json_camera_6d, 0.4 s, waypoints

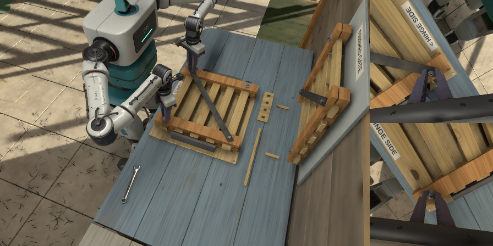R -86 -34 1176, 0 58 81, 50 71 -50, 21. L 37 -291 1362, 0 59 81, -68 -59 43, 21. Base. Camera 1023, 0 -58 -81
{"right": {"position": [-0.086, -0.034, 1.176], "rotation": [0.866, -0.404, 0.294, 0.499, 0.707, -0.501], "gripper": 0.021}, "left": {"position": [0.037, -0.291, 1.362], "rotation": [-0.733, 0.552, -0.398, -0.680, -0.593, 0.431], "gripper": 0.021}, "base": [0.000, 0.000, 0.000]}

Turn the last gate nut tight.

{"right": {"position": [-0.086, -0.034, 1.175], "rotation": [0.186, -0.796, 0.576, 0.983, 0.152, -0.108], "gripper": 0.021}, "left": {"position": [0.037, -0.290, 1.363], "rotation": [0.039, 0.809, -0.586, -0.999, 0.030, -0.025], "gripper": 0.021}, "base": [0.000, 0.000, 0.000]}
